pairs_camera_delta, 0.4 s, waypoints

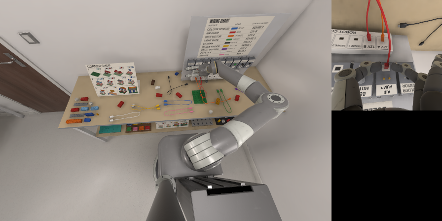R 305 -362 1031, -17 -23 96, -98 11 -15, 21, tips 0 -24 158, 30 124 158, 0 20 160, -30 125 156. Base. Head -4 62. Camera 925, 0 -47 -88

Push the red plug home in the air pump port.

position x=-4 y=+11 z=+3 rotation rx=+9.8 ry=-0.4 rz=+1.4 grip=-1 thumb thumb_x=+0 thumb_y=+1 thumb_z=+0 index index_x=+0 index_y=+1 index_z=+0 middle middle_x=+0 middle_y=+1 middle_z=+0 ring ring_x=+0 ring_y=+0 ring_z=+0 | base forward=+0 left=+0 turn_left=+0.0 | head pan=+0.1 tilt=+0.0
